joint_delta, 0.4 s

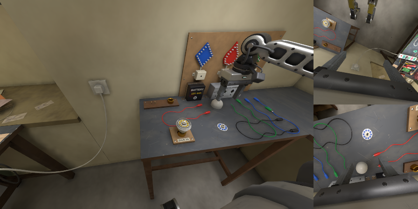R joints 117 85 -107 101 -85 99 -153, 371 -458 965, 0 1 -100, 19 98 1, 74. L joints 160 14 -132 66 154 -109 36, 382 131 1285, 0 0 -100, 0 100 0, 110. Torso joints 359. Base. Head -20 40. Camera 120 -29 1242, 72 -26 -64, -34 -94 0

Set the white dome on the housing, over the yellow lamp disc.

R440505479433472424424500 B500500500 E500500
